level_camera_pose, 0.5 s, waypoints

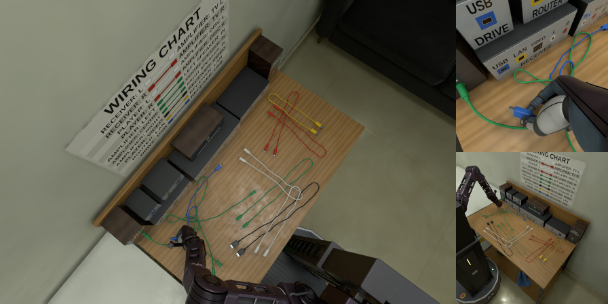R -207 1188 -62, -54 77 -35, 11 48 87, 0, tips 13 32 104, 14 48 105, 5 38 52, -8 36 47, -18 35 42. Base. Camera 1240, 0 97 24, 100 0 0
R448797234446577465511548587000t500500500i500500500m500500500r500500500l500500500 B500500500

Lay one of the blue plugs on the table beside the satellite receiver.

R443799238443566451511565575000t501510497i501489496r500499501
